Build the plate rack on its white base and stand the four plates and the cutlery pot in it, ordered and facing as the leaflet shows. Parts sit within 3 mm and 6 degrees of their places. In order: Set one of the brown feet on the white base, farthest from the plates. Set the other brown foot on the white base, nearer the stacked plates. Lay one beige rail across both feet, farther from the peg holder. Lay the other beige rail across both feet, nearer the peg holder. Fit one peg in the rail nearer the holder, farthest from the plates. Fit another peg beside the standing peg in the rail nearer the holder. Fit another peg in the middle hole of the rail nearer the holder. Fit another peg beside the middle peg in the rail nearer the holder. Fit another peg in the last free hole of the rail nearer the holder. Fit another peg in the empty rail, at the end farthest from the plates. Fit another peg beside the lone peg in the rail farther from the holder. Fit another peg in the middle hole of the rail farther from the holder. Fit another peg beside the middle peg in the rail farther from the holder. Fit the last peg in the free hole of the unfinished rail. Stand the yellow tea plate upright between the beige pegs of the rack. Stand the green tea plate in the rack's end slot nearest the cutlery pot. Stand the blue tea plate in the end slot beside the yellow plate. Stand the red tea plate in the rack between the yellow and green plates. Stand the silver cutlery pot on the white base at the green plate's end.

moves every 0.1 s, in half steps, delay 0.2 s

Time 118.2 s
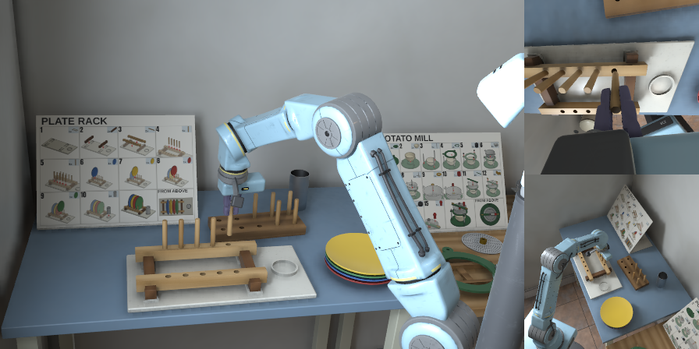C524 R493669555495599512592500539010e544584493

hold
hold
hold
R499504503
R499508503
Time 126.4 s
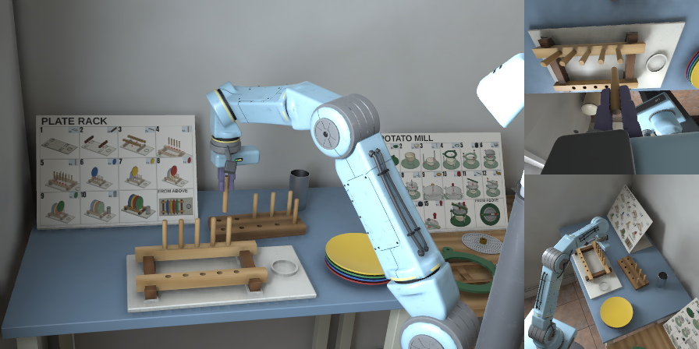C524 R484649547501600500592499539010e543584491

R437502421
R440508422
R441524424
R448546436499500503500
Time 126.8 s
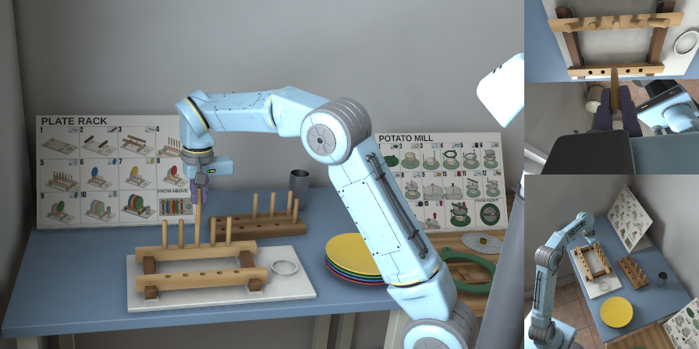C524 R472649531501600500592499539010e537585484

R463570455
R480578475
R491568489
R498548497
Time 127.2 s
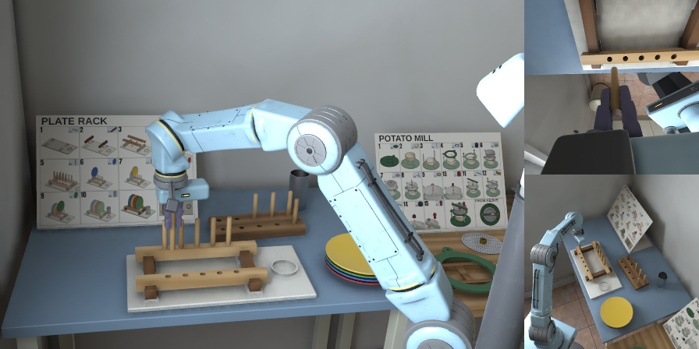C524 R462663518500600500592500539010e531588480

R500526500
R501510502
hold
hold
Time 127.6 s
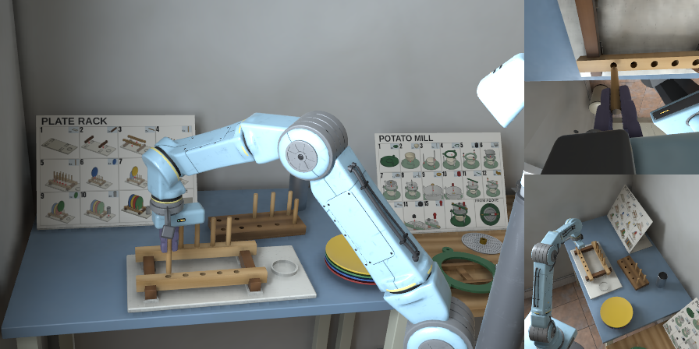C524 R462670517500600500592500539010e529590481

hold
R498504501
R498508501499498498500
R497510502
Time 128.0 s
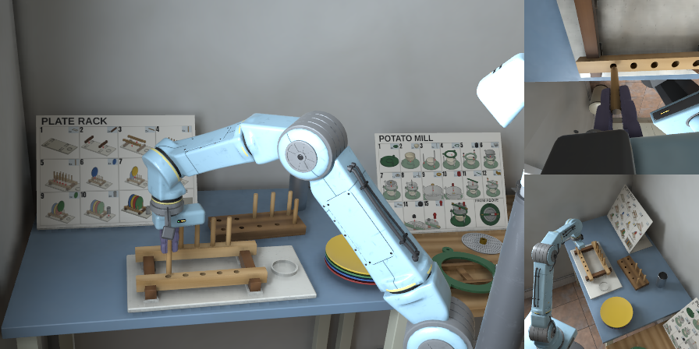C524 R462671517500600500592500539010e529590481

R498510504
R500512500
R500512500
R500512500
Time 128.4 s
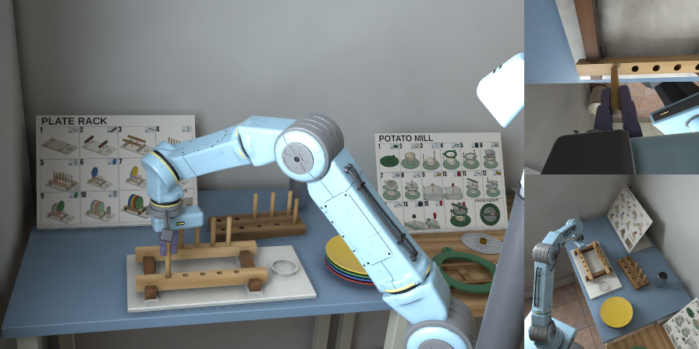C524 R462673518500600499592500540010e528591482

R500512500
R501510502
R502510503
R503510505
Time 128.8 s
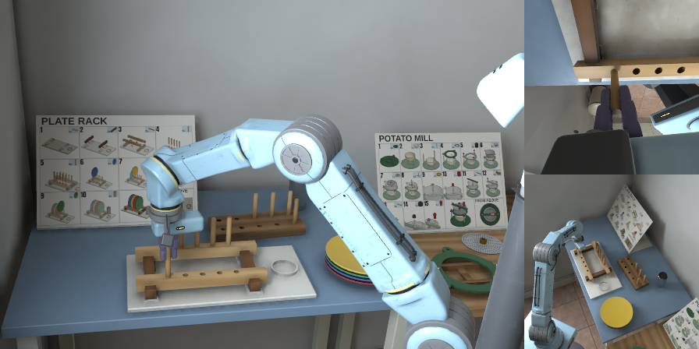C524 R462675518500600499592500540010e527592482

R503508505
R502504503
hold
hold
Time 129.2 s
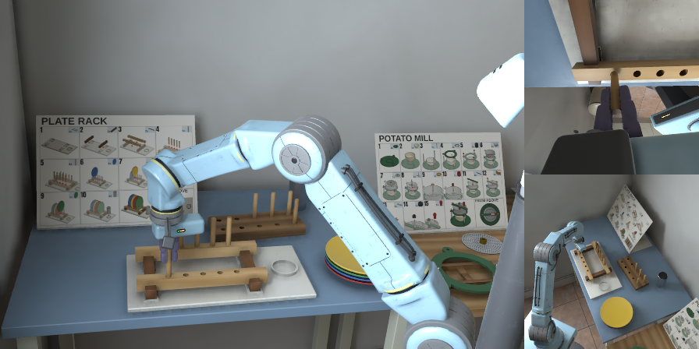C524 R462676518500600498592501540010e527592483

R500500500500500500500
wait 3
R500500500500500500514
R500500500500500500510
hold
R500500500
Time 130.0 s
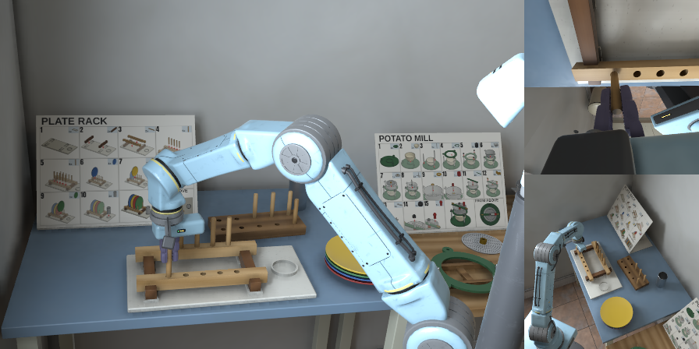C524 R462676518500600498592501540020e527592483

R500498500
R498480501502500499500
R498456501
R504432510502500499500
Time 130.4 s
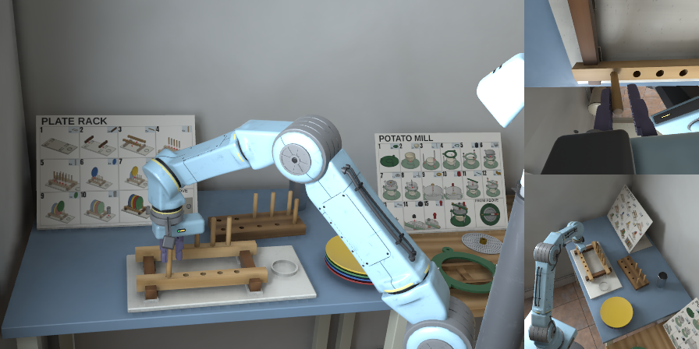C524 R462675518500600499592500540020e528592482

R512420523502500499503
R528444553503500501500
R542478582
R548500597504502502500
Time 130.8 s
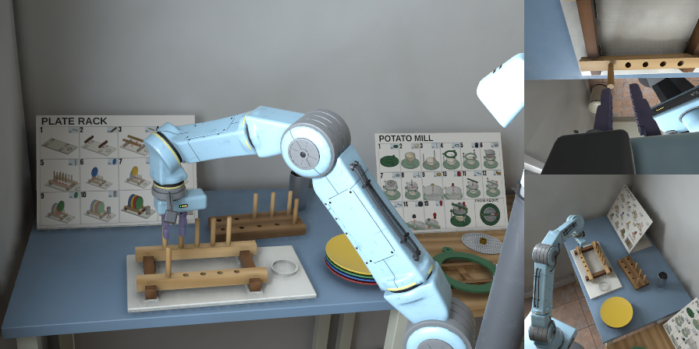C524 R466660527500600501592499540023e532588483

R549506594504500502500
R551506593504500502500
R550506596506500501500
R549506594506500501500
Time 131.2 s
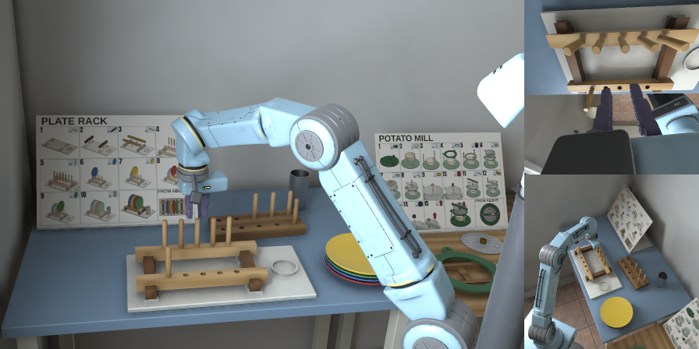C524 R476661548499600503592500539023e536589492

R549506594506500501500
R550506596
R552504595504500502500
R550506596506500501500
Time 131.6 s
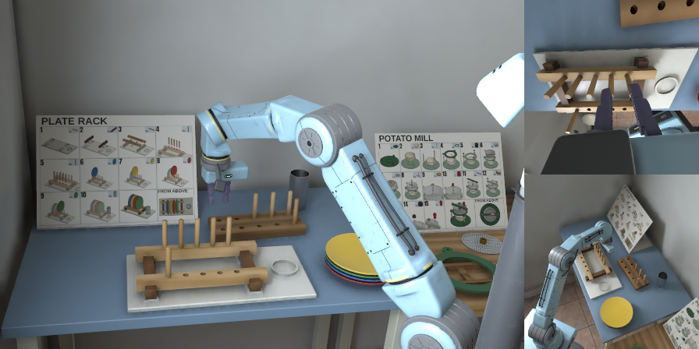C524 R487662569498600506592500540023e539593503

R549506594506500501500
R549506594504500502500
R552506595504502502500
R548512588506500501500
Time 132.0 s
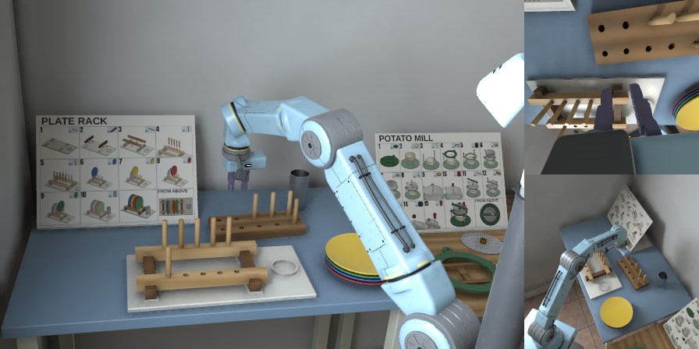C524 R498663591496599510592500540023e542599515

R541522581506500501500
R526534554
R513542525
R504528507
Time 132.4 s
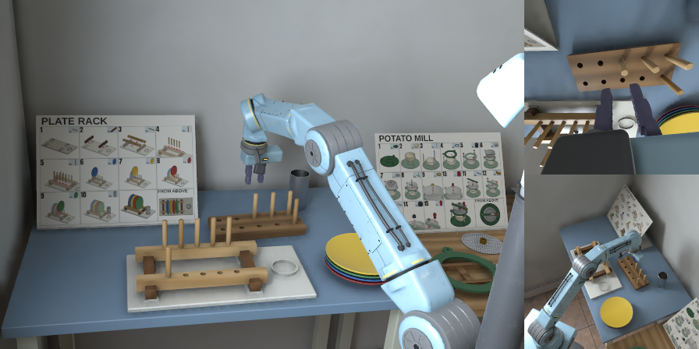C524 R505668605495599512592499539023e545608527

R501508502
hold
hold
R499514498
R502530499
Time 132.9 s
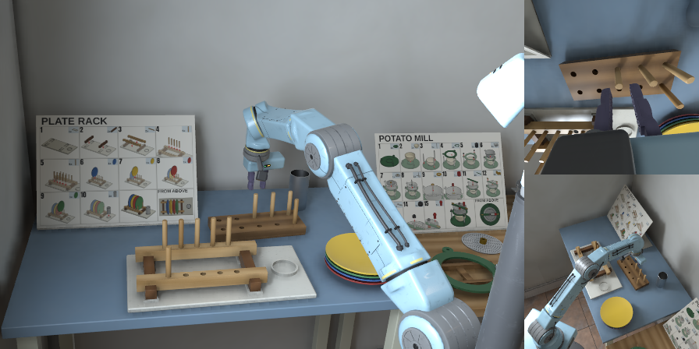C524 R506672606495599512592499539023e545609528

R503544498501500502500
R506546499
R504540500
R504530502
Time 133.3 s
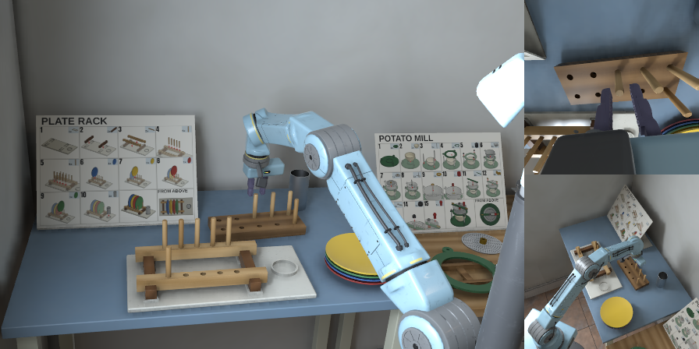C524 R507680605495599513592500539023e545610528

R503516501
hold
hold
R500500500500500500476
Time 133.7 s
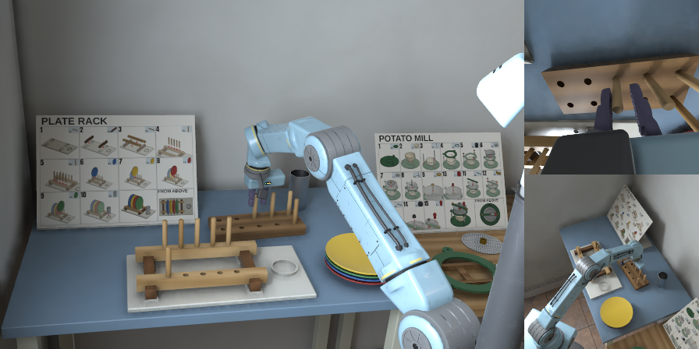C524 R507684606495599513592500539023e545611529

hold
hold
hold
hold
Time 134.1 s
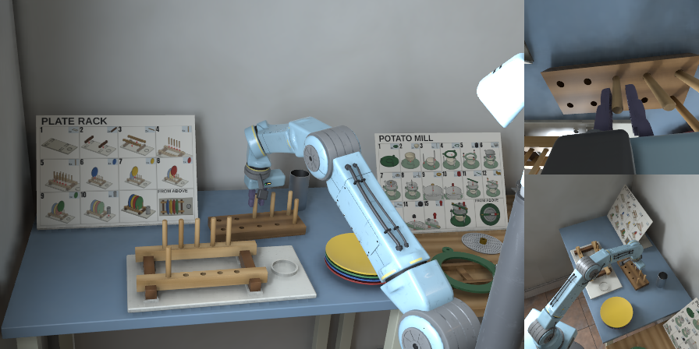C524 R507684606494599513592500539011e545611529

R500500500
R500496500
R500478500
R500454500
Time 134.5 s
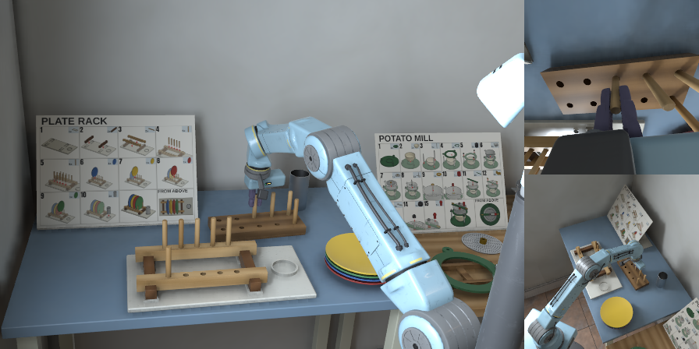C524 R507684606495599513592500539010e545611529

R499432498
R500418496
R494410483
R485412465
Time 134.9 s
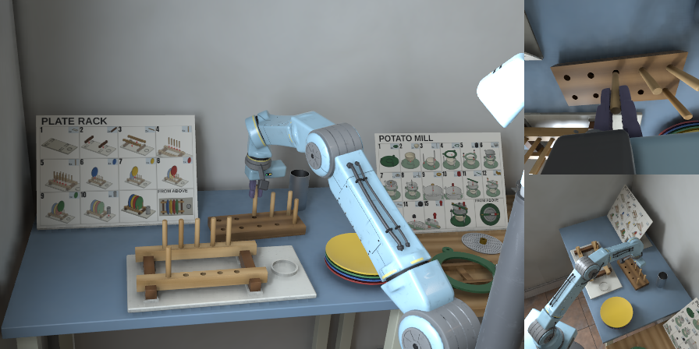C524 R507670605494599513592500539010e547607526

R474428443
R465448425
R462472415
R459484408
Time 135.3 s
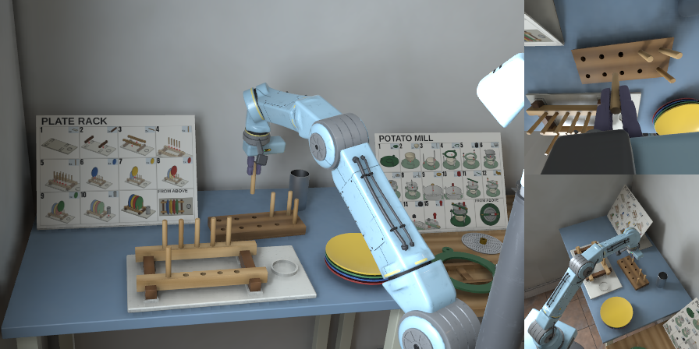C524 R503655596494599513592500539010e546598517

R458490406
R458490406
R458490406
R460490409
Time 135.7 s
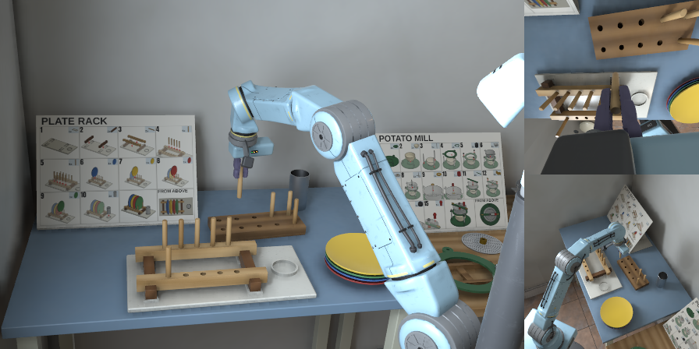C524 R494652576494599513592500539010e545588502

R460490409
R459490408
R458490406
R458490406
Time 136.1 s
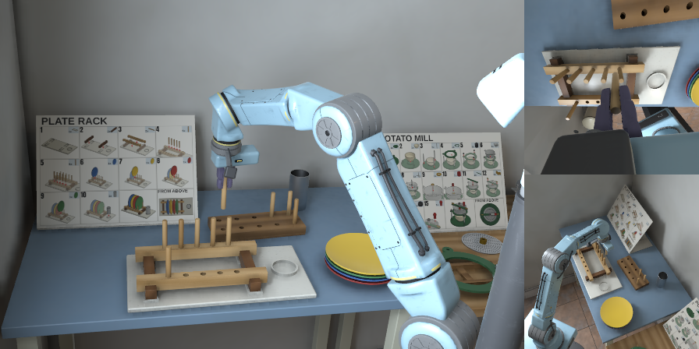C524 R485649553495599513592500539010e545582490

R459494408498500501500
R459502408
R463524417
R469550430
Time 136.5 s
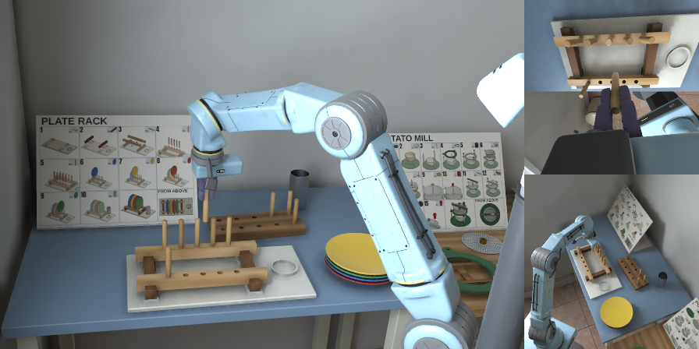C524 R476648531494599513592500539010e545579480

R479572454
R487584475
R496572493
R499550498
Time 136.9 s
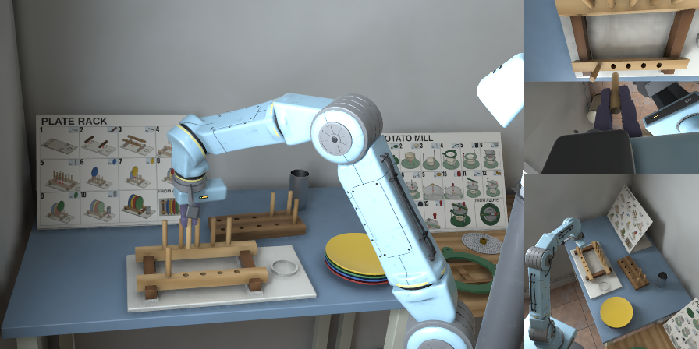C524 R471663521494599513592500539010e540581477

R502526499
hold
hold
hold
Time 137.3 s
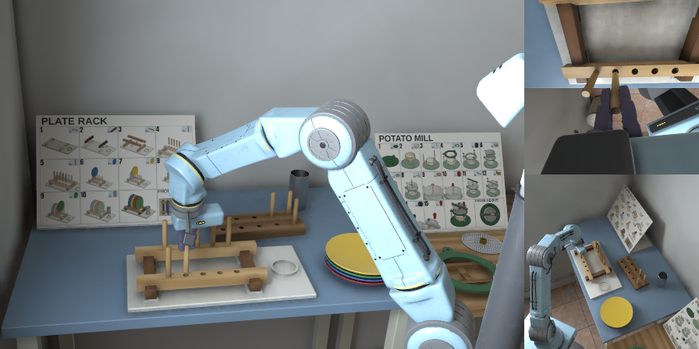C524 R471670520494599512592501539010e538583478

hold
R499504503
R499510503
R499512503
R498512501501500497500
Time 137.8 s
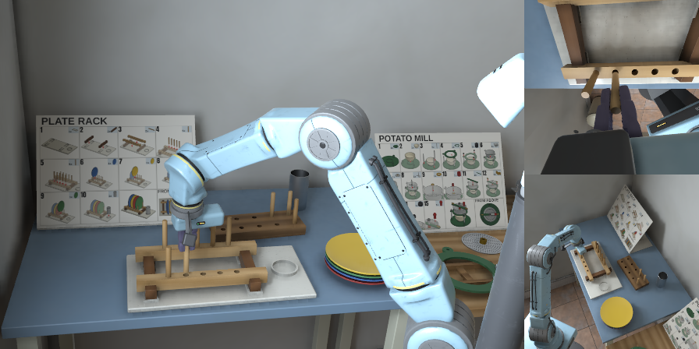C524 R471671521494599512592501539010e537583478

R500512500
R500512500
R501510502
R500512500
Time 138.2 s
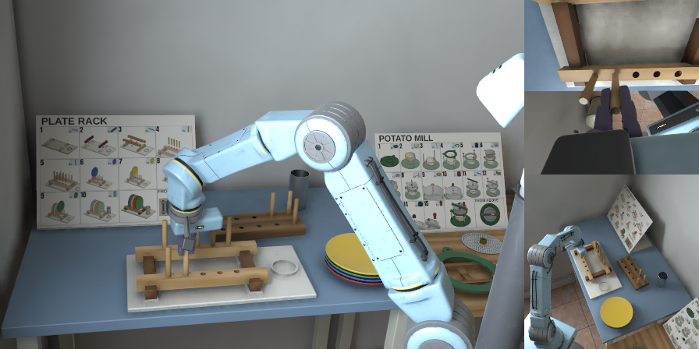C524 R471673521495599513592499539010e536584478

R500512500
R501510502
R502510503
R503510505
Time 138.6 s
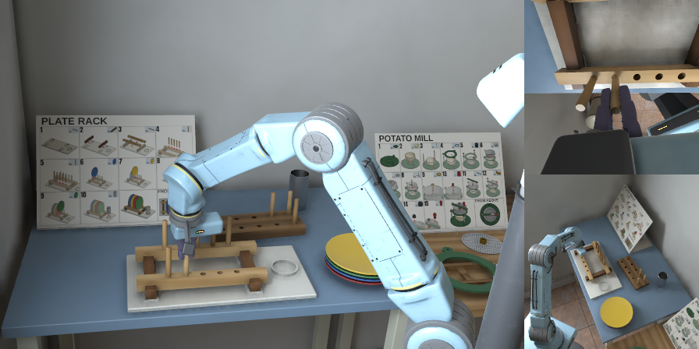C524 R471675521495599513592499539010e535585479

hold
hold
R500500500500500500500
hold
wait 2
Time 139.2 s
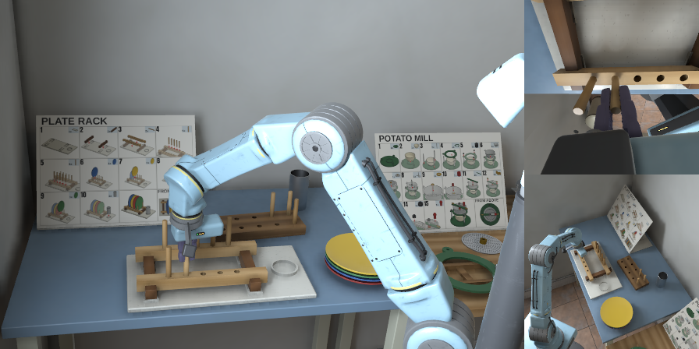C524 R471676521495599512592500539010e535585479

R501500502500500500514
R501500502500500500511
hold
hold
R499498498
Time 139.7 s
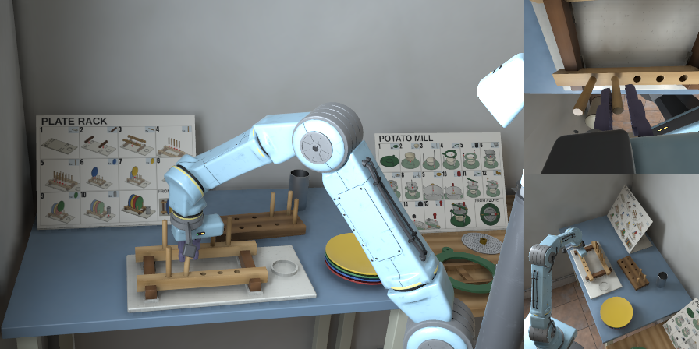C524 R471676521495599512592500539021e535585479

R498482501
R499460503
R504436507
R511422514
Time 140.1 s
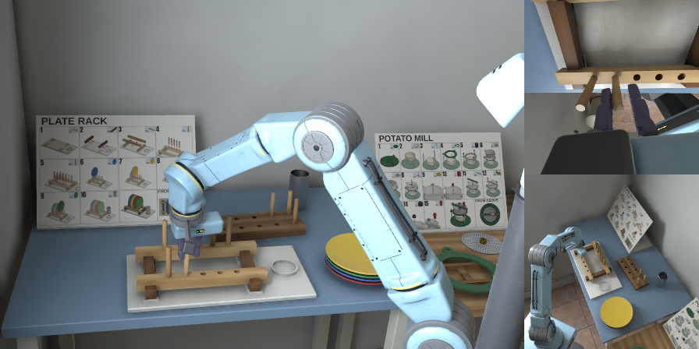C524 R471670521495599512592500539021e537584479

R531442539499500498500
R552476564
R562498577496500498500
R565502578494500499500
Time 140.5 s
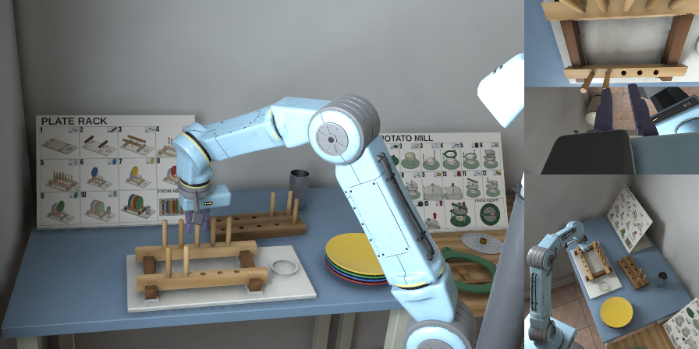C524 R479660532496599511592500540021e543580481

R563504579496500498500
R564506580496500498500
R563506579
R566506579496500498500
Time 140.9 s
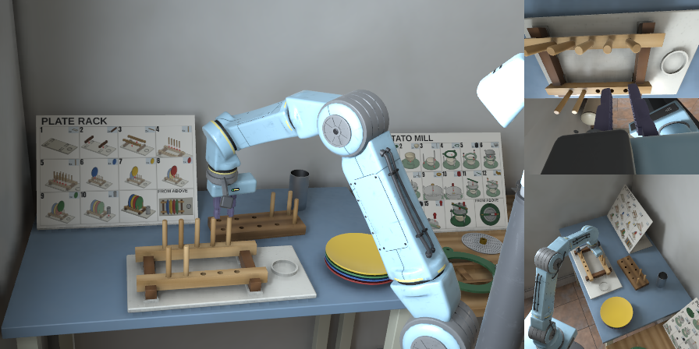C524 R493661549497600508592500540021e547581489

R565504578496500498500
R563506579496500498500
R562504577497500499500
R565506578497500499500
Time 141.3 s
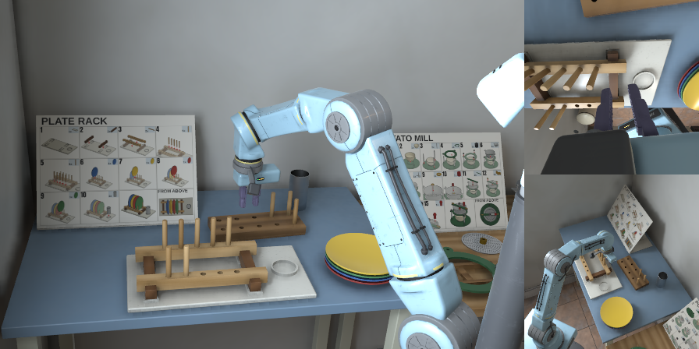C524 R507662567498600505592500540021e551583499

R566504579496500498500
R563504579
R562506577497500499500
R565506578496502498500
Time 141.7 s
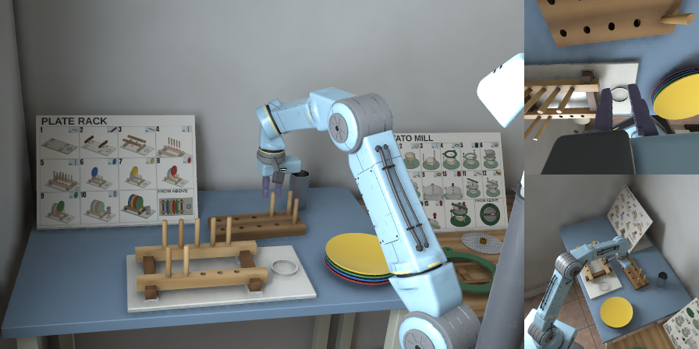C524 R520663584499600502592500540021e554588510

R559514572496502498500
R554526565497500499500
R536536543
R514538519
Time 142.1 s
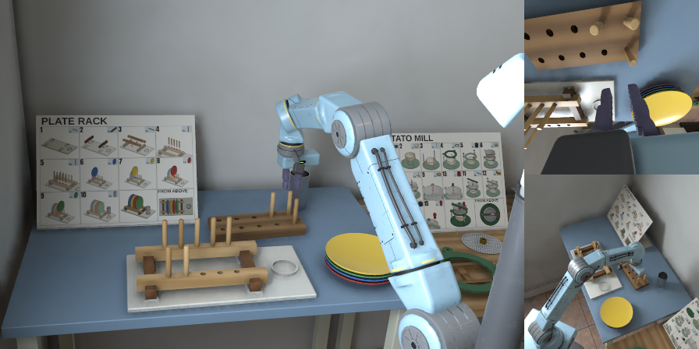C524 R533668600500600499592500539021e558597523

R502524503
hold
R500500500
hold
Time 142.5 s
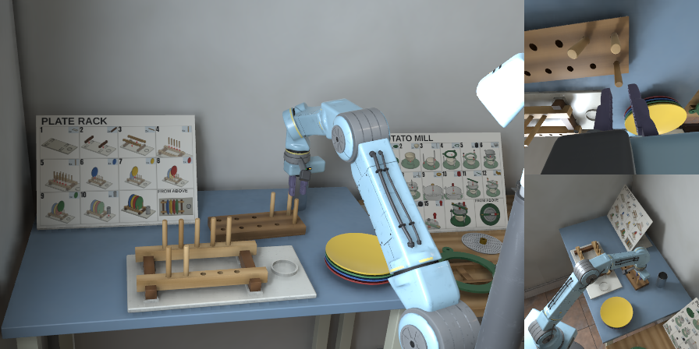C524 R534672601500600500592500539021e558599526

hold
hold
R502514499
R503528498
R503540498
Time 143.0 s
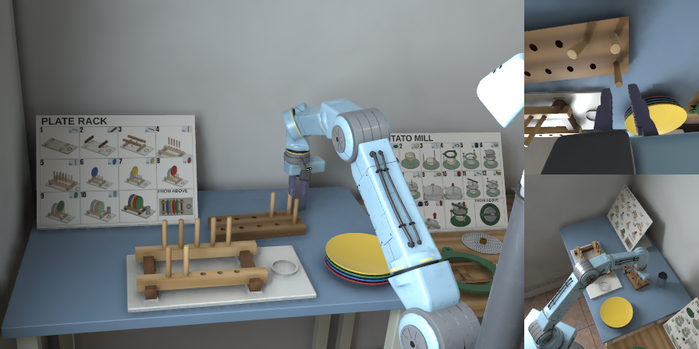C524 R534674601500600500592500539021e558599526

R504546500
R506540501
R506528501
R503514501
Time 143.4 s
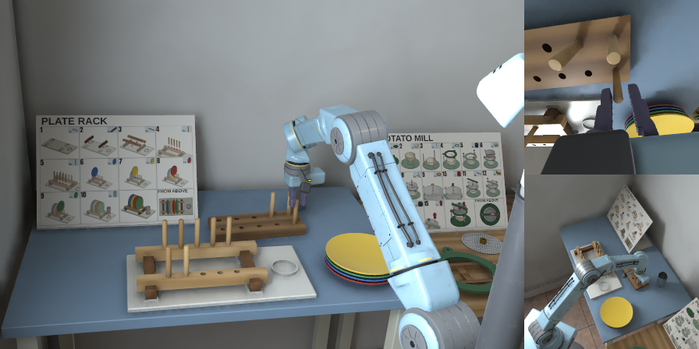C524 R535682601500600500592500539021e558602528

R500504500
hold
R500500500500500500479
hold
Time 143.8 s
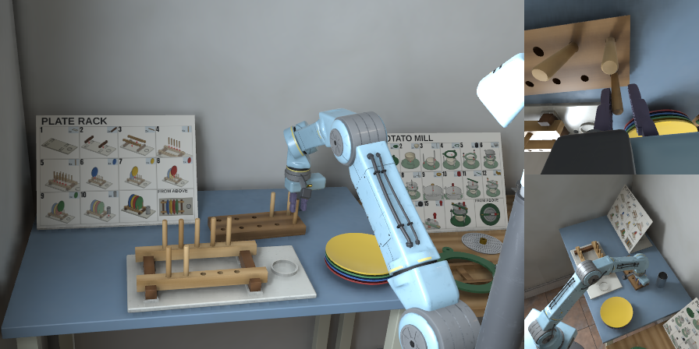C524 R535684601500600500592500539021e558602528

hold
hold
hold
hold
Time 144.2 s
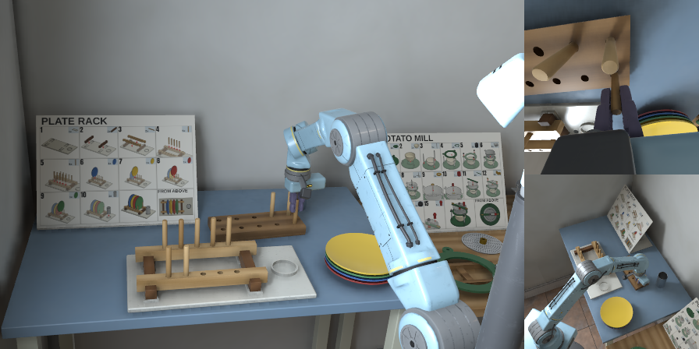C524 R535684601500600500592500539010e558602528

R500496500
R500478500
R498456497
R487444482
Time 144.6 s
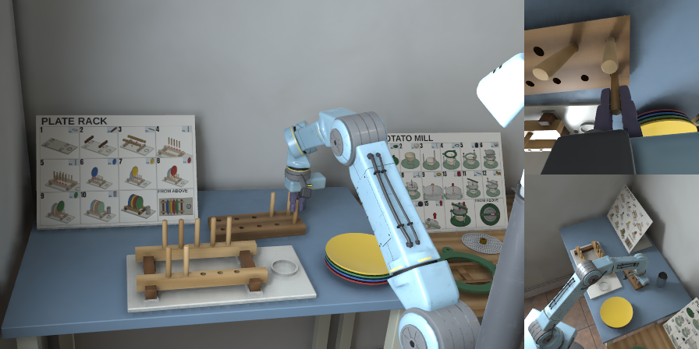C524 R535682601500600500592500539010e558601528

R473446465
R459464441
R445480423
R438488416
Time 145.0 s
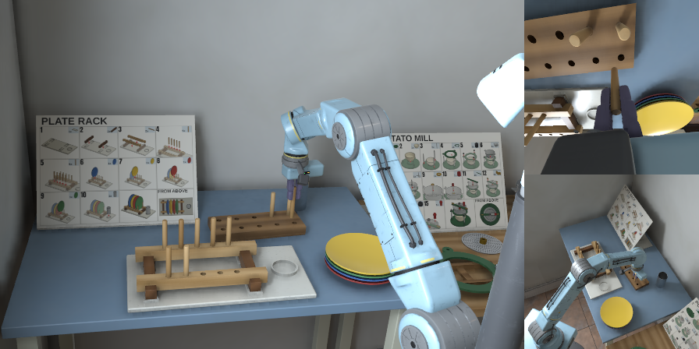C524 R530671593500600500592500539010e557595520

R442490418
R442490418
R441488416
R438488416
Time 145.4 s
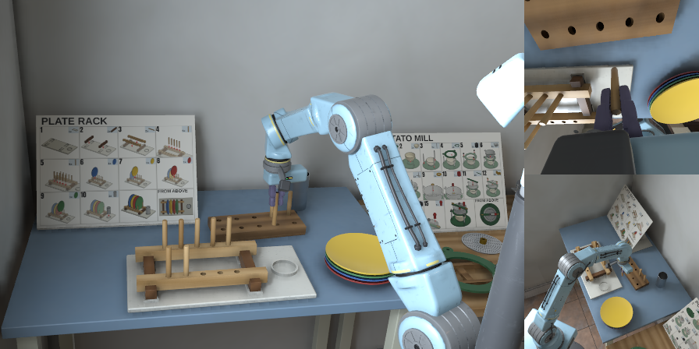C524 R517669575500600500592500539010e553587508

R441488416
R440490415
R442490418
R440490417
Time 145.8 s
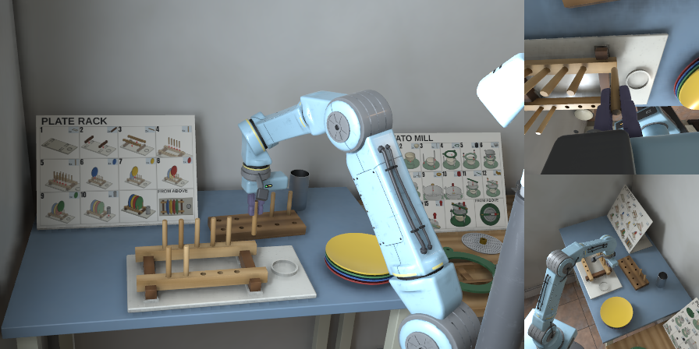C524 R503666553500600500592500539010e550582496

R438488416
R440488417
R442490418498500501500
R444500422
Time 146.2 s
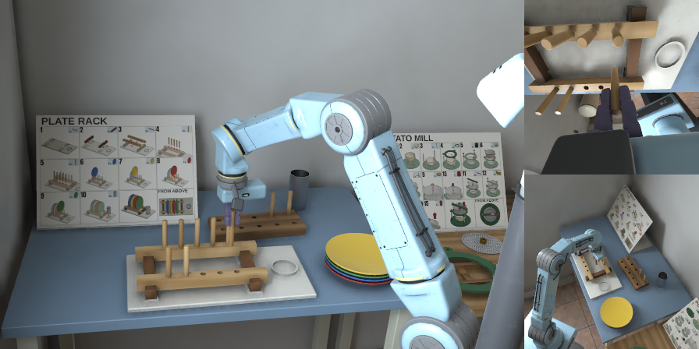C524 R491664537501600500592500539010e547580487

R450512430
R466528453
R486534481
R498524497
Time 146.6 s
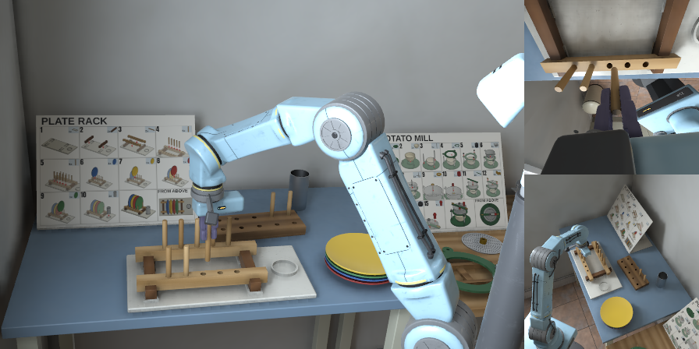C524 R481667522500600499592500539010e543581482

hold
hold
hold
R500500500
R498504501
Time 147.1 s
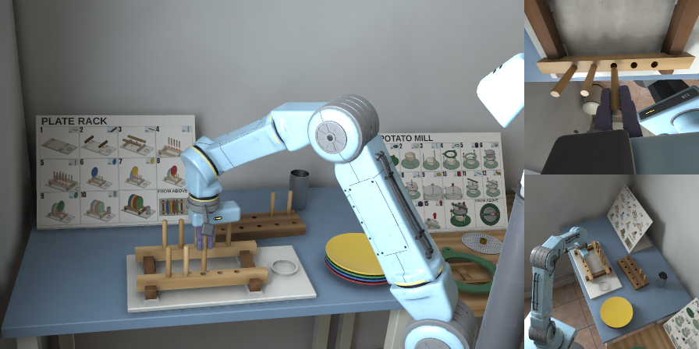C524 R481669522500600499592500539010e542581482

R499510503
R498512504
R499510503
R500510500
R500512500
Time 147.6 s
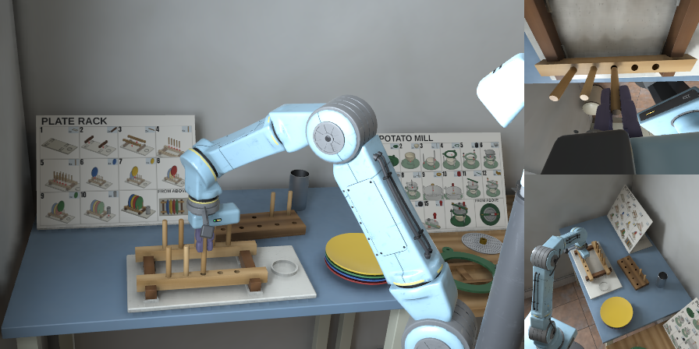C524 R480671522500600499592500539010e541582483

R500512500
R500510500
R500510500
R501512502
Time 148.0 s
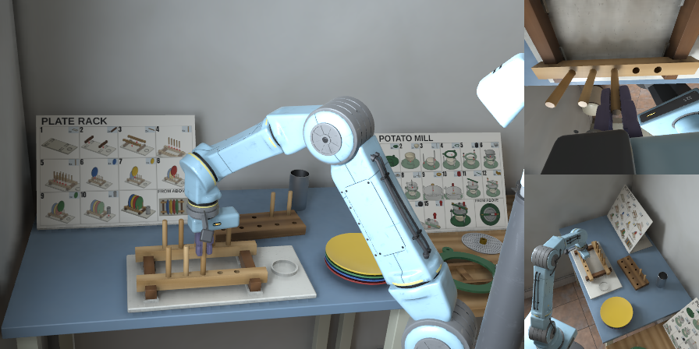C524 R480674522500600499592500539010e540583483

R502512503
R503510505
hold
R502504503
